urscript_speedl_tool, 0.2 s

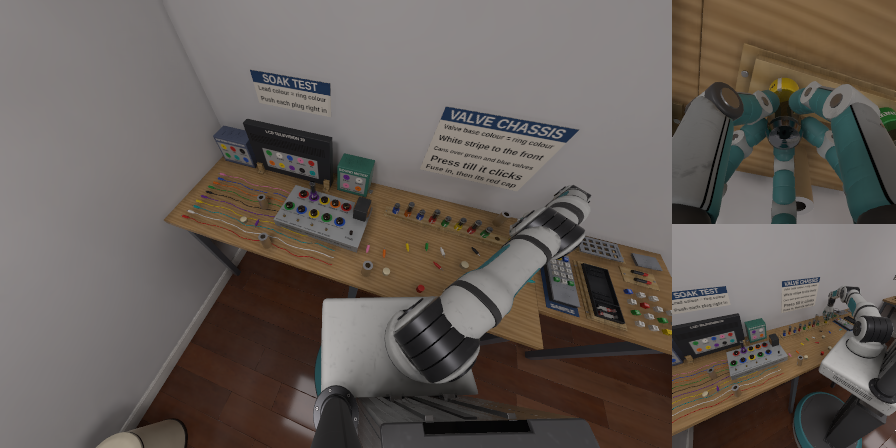R 781 829 479, 0 100 0, -56 0 83, 24, tips 0 -20 147, 19 -6 148, 12 17 147, -11 16 148, -19 -6 148. Base. Camera 902, 0 84 55, 100 0 0

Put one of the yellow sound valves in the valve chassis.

speedl(in_tool([0.000, 0.000, 0.000, 0.00, 0.00, 0.00]), a=5)
rq_move(240)
set_thumb([0.000, 0.013, -0.011])
set_index([-0.025, 0.008, -0.017])
set_middle([-0.018, -0.021, -0.017])
set_ring([0.015, -0.019, -0.017])
set_little([0.026, 0.008, -0.018])
set_base([0.000, 0.000, 0.00])
